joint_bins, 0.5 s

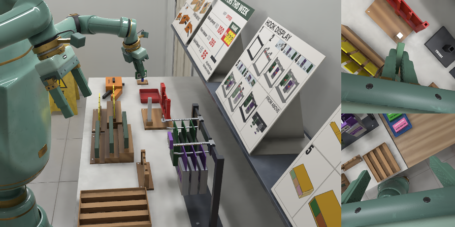R joints 154 59 -108 126 -105 109 -151, 383 -249 454, 42 1 -91, 1 -100 0, 110. L joints 102 95 -88 126 113 -116 119, 363 485 265, 21 27 -94, 77 -64 -1, 10. Torso joints 362. Base. Camera 731 -1087 856, -13 89 -43, 98 17 4

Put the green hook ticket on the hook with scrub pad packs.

128 128 128 128 128 128 128 255 128 100 139 136 138 134 91 15 128 128 128 128
